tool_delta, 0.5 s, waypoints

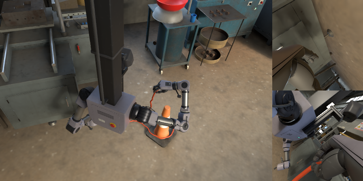R 202 1167 1104, -55 80 24, -83 -55 -9, 4, tips 20 42 121, 22 62 126, 5 61 125, -11 37 59, -27 36 55. L -553 1746 1151, -84 15 -52, 50 -19 -85, 96, tips 15 12 123, 26 -105 124, 5 -106 125, -16 -106 122, -40 -102 103. Base. Camera 2003, 3 72 69, 100 -4 0

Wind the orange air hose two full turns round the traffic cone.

R514347488524516539496t501507498i499497499m500489494r500500501l500500500 L500500500500500500500 B500500500
